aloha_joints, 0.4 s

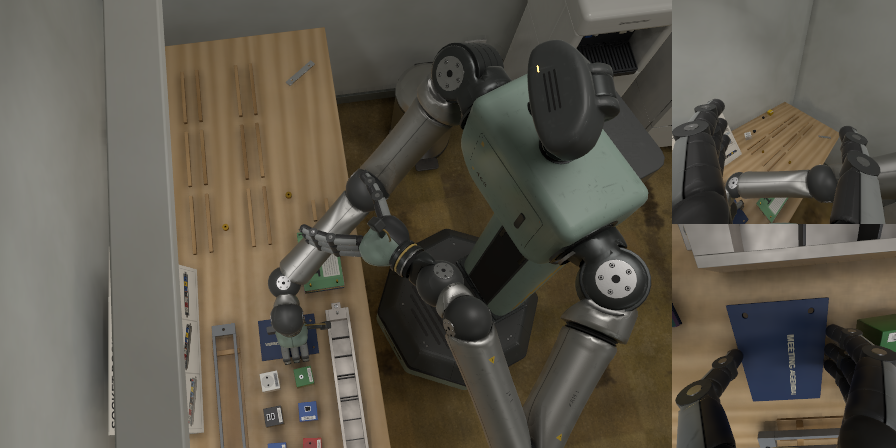R joints 35 -3 -24 45 -47 -74 -3, 583 -52 18, 0 0 -100, 34 94 0, 95, tips 0 -58 145, 23 55 147, 0 55 147, -23 56 146. L joints 73 36 -50 138 -50 -18 -160, 423 -106 622, 31 -92 -24, -94 -33 4, 126, tips 0 76 145, 23 -74 147, 0 -74 147, -23 -74 147. Torso joints 906. Base. Camera 626 278 1758, -15 -30 -94, -88 47 -1
[1.283, 0.633, -0.865, 2.404, -0.872, -0.311, -2.788, 1.00, 0.000, 0.076, 0.145, 0.023, -0.074, 0.147, 0.000, -0.074, 0.147, -0.023, -0.074, 0.147, 0.616, -0.051, -0.413, 0.793, -0.815, -1.298, -0.056, 0.76, 0.000, -0.058, 0.145, 0.023, 0.055, 0.147, 0.000, 0.055, 0.147, -0.023, 0.056, 0.146, 0.906, 0.000, 0.000, 0.000]

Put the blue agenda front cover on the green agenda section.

[1.282, 0.633, -0.865, 2.401, -0.871, -0.309, -2.790, 1.00, 0.000, 0.076, 0.145, 0.023, -0.074, 0.147, 0.000, -0.074, 0.147, -0.023, -0.074, 0.147, 0.615, -0.049, -0.415, 0.788, -0.811, -1.288, -0.061, 0.63, 0.000, -0.046, 0.145, 0.023, 0.053, 0.147, 0.000, 0.051, 0.147, -0.023, 0.046, 0.147, 0.905, 0.000, 0.000, 0.000]
